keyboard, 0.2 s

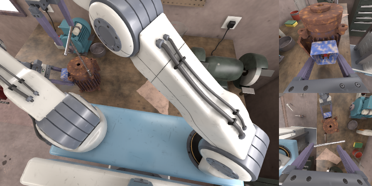R -246 306 373, -1 100 1, 18 -1 98, 80. L -389 638 407, 79 60 11, 13 0 -99, 62. Camera 726, -1 90 44, 100 1 0

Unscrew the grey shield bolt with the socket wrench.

R> f16 e7 L> x11
